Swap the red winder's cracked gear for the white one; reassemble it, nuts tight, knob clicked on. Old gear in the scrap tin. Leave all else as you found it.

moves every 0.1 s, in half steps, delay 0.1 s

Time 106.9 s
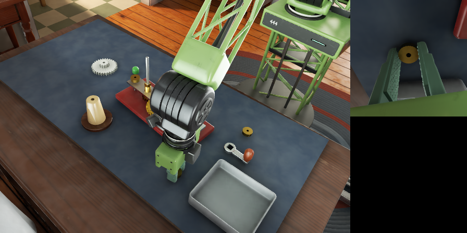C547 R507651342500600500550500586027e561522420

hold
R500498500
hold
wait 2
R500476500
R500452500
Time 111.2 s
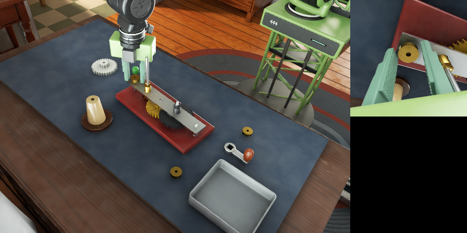C547 R477638412500600500598500482036e544496464

R500500500500500500464
hold
hold
hold
hold
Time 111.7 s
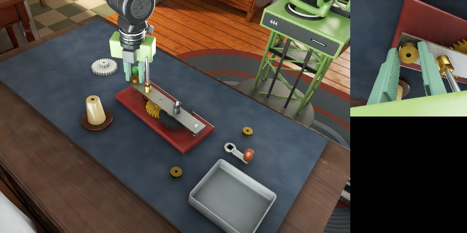C547 R477638412500600500598500482027e544496464

hold
hold
hold
R500500500500466500500
R500500500500432500500
R500500500500418500500
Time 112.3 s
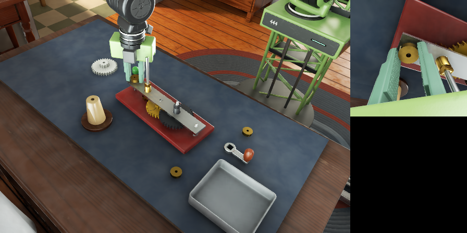C547 R477638412500600500600500491027e544496464

R500500500500418500500
R500500500500418500500
R500500500500418500500
R500500500500418500500
R500500500500418500500
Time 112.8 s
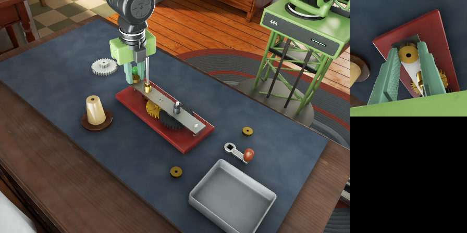C547 R477638412500600500578500563027e544496464

R500500500500416500500
R500500500500416500500
R500500500500418500500
R500500500500418500500
R500500500500436500500
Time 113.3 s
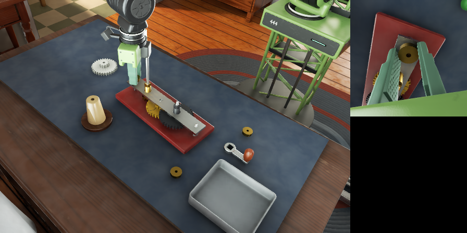C547 R477638412500600500511500599027e544495464

R500500500500470500500
hold
hold
R500500500500534500510
R500500500500566500506
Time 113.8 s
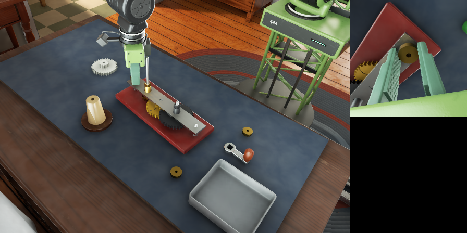C547 R477638412500600500482500598027e544495464

R500500500500580500500
R500500500500580500500
R500500500500580500500
R500500500500580500500
R500500500500580500500
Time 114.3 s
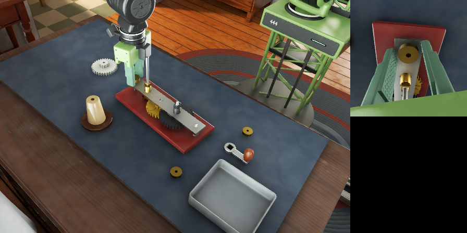C547 R477638412500600500549500587037e544495464

R500500500500580500500
R500500500500580500500
R500500500500580500500
R500500500500580500500
R500500500500580500500
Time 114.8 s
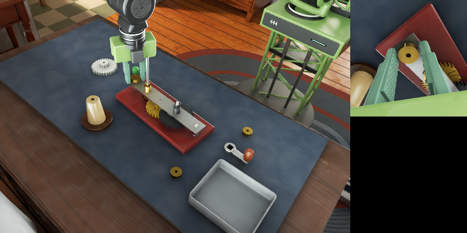C547 R477638412500600500596500529033e544495464

R500500500500544498491
R500500500500480498500
R500500500500434500500
R500500500500420500494
R500500500500420500500
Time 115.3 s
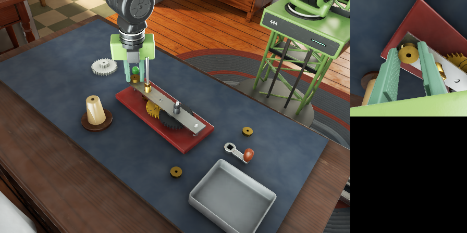C547 R477638412500600500598500518028e544496464

R500500500500420500500
R500500500500420500500
R500500500498420500500
R500500500498420500500
R500500500500420500500
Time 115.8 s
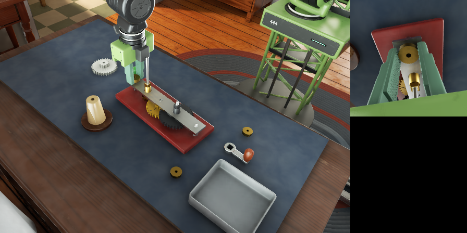C547 R477638412500600500559500581027e544496464

R500500500500420500500
R500500500500420500500
R500500500500430500510
R500500500500486500506
R500500500500546500500
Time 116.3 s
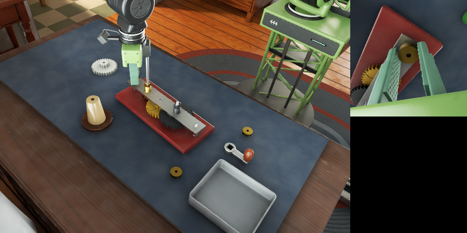C547 R477638412500600500491500600027e544496464

R500500500500576500500
R500500500500582500500
R500500500500580500500
R500500500500580500500
R500500500500580500500
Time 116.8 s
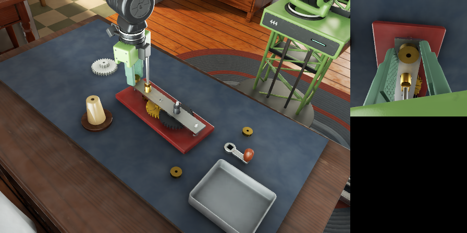C547 R477638412500600500549500587033e544496464

R500500500500580500500
R500500500500580500500
R500500500500580500500
R500500500500580500500
R500500500500580500500
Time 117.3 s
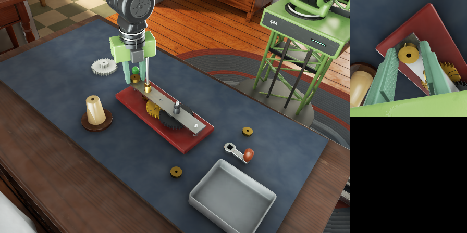C547 R477638412500600500596500529033e544496464

R500500500500544500491
R500500500500480500500
R500500500500434500500
R500500500500420500494
R500500500500420500500
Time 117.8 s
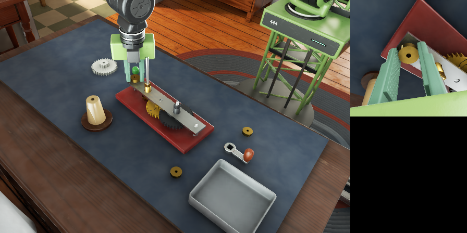C547 R477638412500600500598500518027e544495464

R500500500500420500500
R500500500500420500500
R500500500500420500500
R500500500500420500500
R500500500500420500500
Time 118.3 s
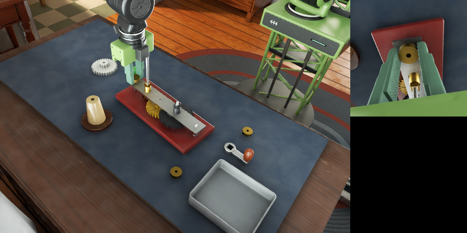C547 R477638412500600500559500581027e544496464

R500500500500420500500
R500500500500420500500
R500500500500430500510
R500500500500486500506
R500500500500546500500
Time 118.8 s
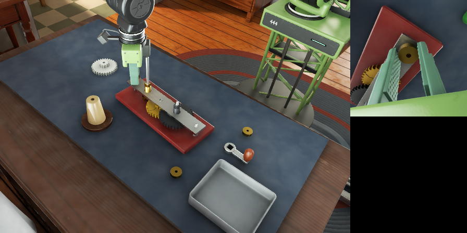C547 R477638412500600500491500600030e544496464

R500500500500576500500
R500500500500582500500
R500500500500580500500
R500500500500580500500
R500500500500580500500
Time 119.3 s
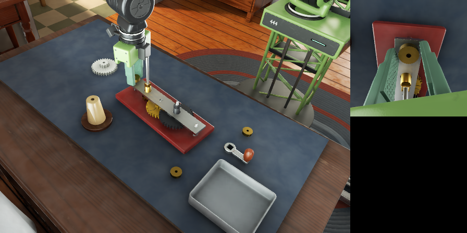C547 R477638412500600500549500587033e544496464

R500500500500580500500
R500500500500580500500
R500500500500580500500
R500500500500580500500
R500500500500580500500
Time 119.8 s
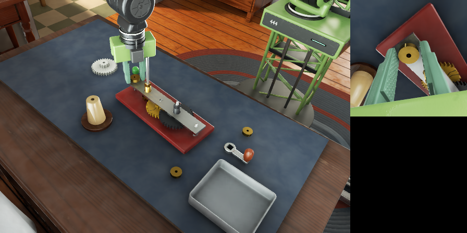C547 R477638412500600500596500529033e544495464

R500500500500544500491
R500500500500480500500
R500500500500434500500
R500498500500420500500
R500498500500420500500
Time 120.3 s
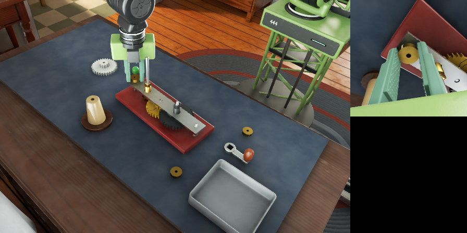C547 R477638412500600500598500518027e544495464

R500498500500420500495
R500498500500420500500
R500498500500420500500
R500498500500420500500
R500498500500420500500
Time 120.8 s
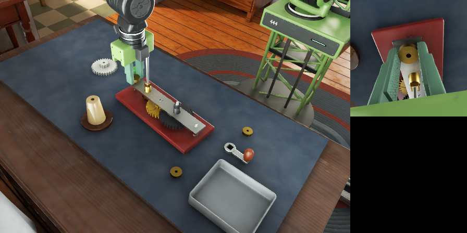C547 R477638412500600500559500581027e544495464

R500498500500420500500
R500498500500420500500
R500498500500430500510
R500498500500486500507
R500500500500546500500
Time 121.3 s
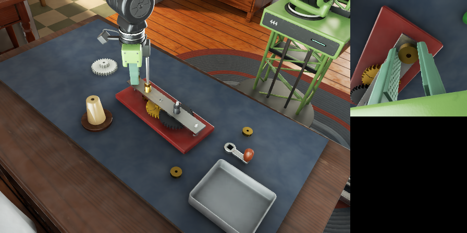C547 R477638412500600500491500600028e544496464

R500502500500576500500
R500500500500582500500
R502500500500580500500
R502500500500580500500
R500500500502580500500
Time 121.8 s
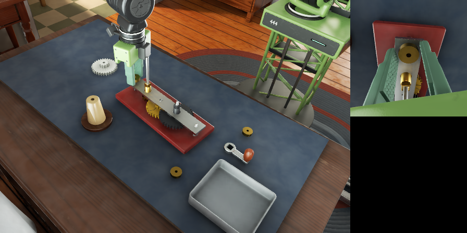C547 R477638412500600500549500587034e544495464

R500500500502580500500
R500500500500580500500
R500500500500580500500
R500500500500580500500
R500502500500580500500
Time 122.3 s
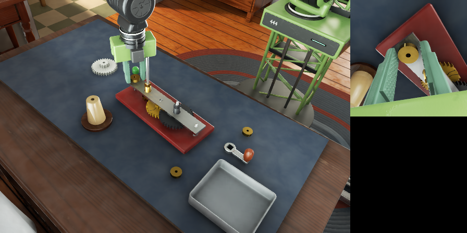C547 R477638413500600500596500529034e544495464

R500500500500544500490
R500500500500480500500
R500500500500434500500
R500500500500420500500
R500500500500418500500
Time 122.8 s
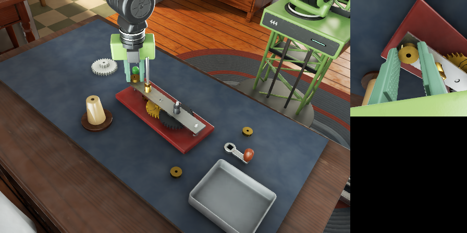C547 R477638412500600500598500518027e544496464

R500500500500420500495
R500500500500420500500
R500500500500420500500
R500500500500420500500
R500500500500420500500
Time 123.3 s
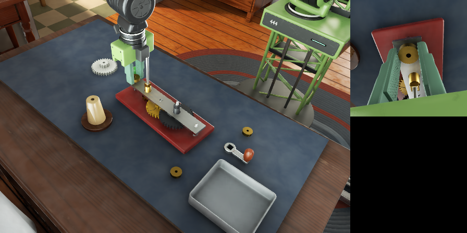C547 R477638412500600500565500576027e544495464

R500500500500420498500
R500500500500420498500
R500500500500426500500
R500500500500452500500
hold
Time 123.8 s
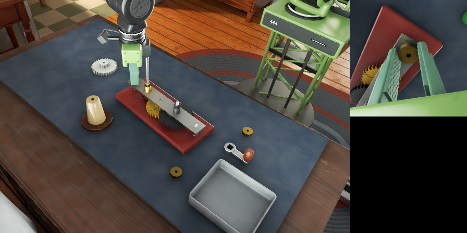C547 R477638412500600500489500599027e544496464

hold
hold
R500500500500534500510
R500500500500568500506
R500500500500580500500
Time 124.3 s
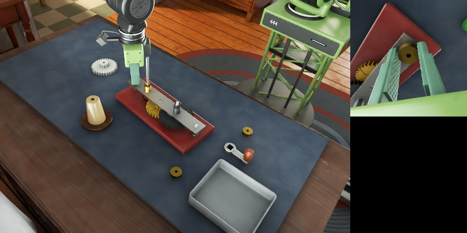C547 R477638412501600500491500600027e544496464

R500500500500580500500
R500500500500580500500
R500500500500580500500
R500500500502580500500
R500500500502580500500
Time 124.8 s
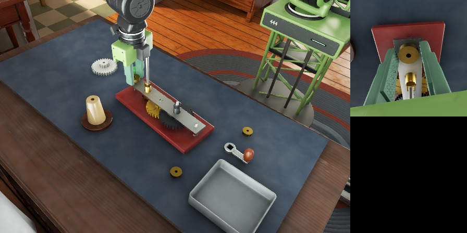C547 R477638412500600500562500579033e544496464

R500500500500580500500
R500500500500580500500
R500500500500580500500
R500500500500580500500
R500498500500544500491
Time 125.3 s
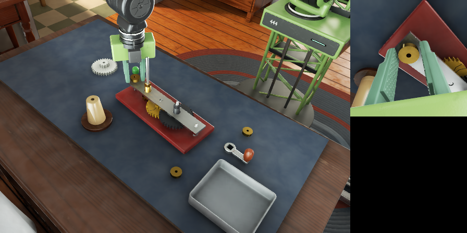C547 R477638412500600500599500515033e544496464

R500500500500480500500
R500500500500434500500
R500500500500420500494
R500500500500420500500
R500500500500420500500
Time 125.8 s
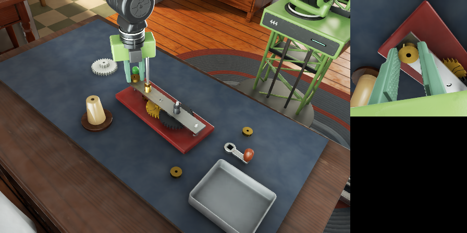C547 R477638412500600500594500533027e544496464

R500500500500420500500
R500500500500420500500
R500500500500420500500
R500500500500420500500
R500500500500420500500
